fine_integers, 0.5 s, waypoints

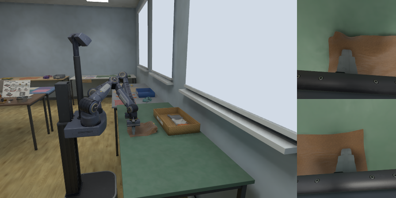R 408 -155 13, 0 0 -100, -100 -1 0, 0. L 405 42 13, 0 0 -100, 100 1 0, 0. Base. Camera 260 -1587 688, 19 95 -25, 98 -19 0
40792,-15467,1310,-22307,22114,-45,0,40515,4164,1315,22129,22293,13,0,0,0,0

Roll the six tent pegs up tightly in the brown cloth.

38320,-15438,1162,-22262,22090,34,0,38105,4065,1161,22131,22306,-12,0,3,3,1
